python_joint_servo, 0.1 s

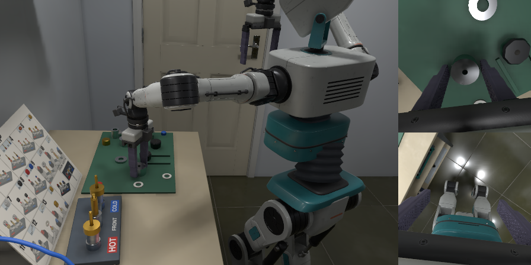R joints 132 6 -86 90 -47 97 -92, 302 40 362, 0 0 -100, 0 -100 0, 128. L joints 55 108 -78 111 92 -67 43, 266 542 27, 0 0 -100, 63 -78 0, 59. Torso joints 333. Base. Camera -692 910 685, 76 -48 -45, -51 -86 6
right.servo_j([2.312, 0.110, -1.496, 1.570, -0.828, 1.699, -1.602])
right.gripper.move(0.128)
left.servo_j([0.961, 1.881, -1.358, 1.942, 1.606, -1.162, 0.751])
left.gripper.move(0.059)
torso.move(0.333)
base.move(0.000, 0.000, 0.000)

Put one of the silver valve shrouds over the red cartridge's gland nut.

left.servo_j([0.960, 1.879, -1.359, 1.941, 1.604, -1.158, 0.753])
left.gripper.move(0.043)
